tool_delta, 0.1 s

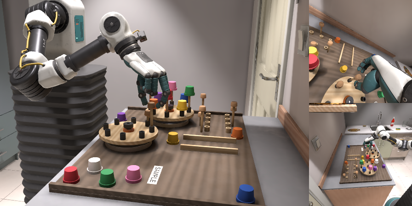R -4 216 808, 2 100 -1, 85 -3 -53, 33, tips 15 23 124, 24 70 126, 6 70 125, -10 41 64, -22 40 58. Base. Camera 350, 0 26 96, 100 0 0

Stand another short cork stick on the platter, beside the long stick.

R514505487t500500500i500500500m500500500r500500501l500500501 B500500500
